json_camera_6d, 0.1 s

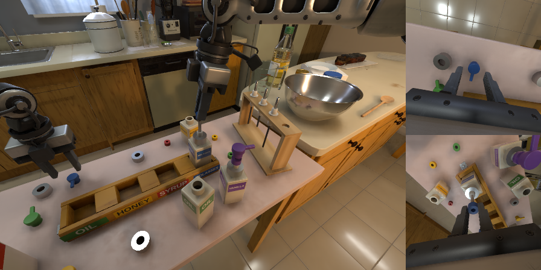R -6 -56 405, -19 78 60, 21 63 -75, 20. L -374 94 460, 0 77 64, 89 -29 36, 44. Base. Camera 424, 0 -77 -64
{"right": {"position": [-0.006, -0.056, 0.405], "rotation": [0.958, 0.020, 0.285, 0.209, 0.630, -0.748], "gripper": 0.020}, "left": {"position": [-0.374, 0.094, 0.460], "rotation": [-0.461, -0.570, 0.680, 0.888, -0.293, 0.356], "gripper": 0.044}, "base": [0.000, 0.000, 0.000]}

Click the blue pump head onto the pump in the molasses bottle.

{"right": {"position": [-0.006, -0.053, 0.407], "rotation": [0.958, 0.021, 0.285, 0.208, 0.630, -0.748], "gripper": 0.016}, "left": {"position": [-0.373, 0.097, 0.462], "rotation": [-0.460, -0.571, 0.680, 0.888, -0.292, 0.355], "gripper": 0.044}, "base": [0.000, 0.000, 0.000]}
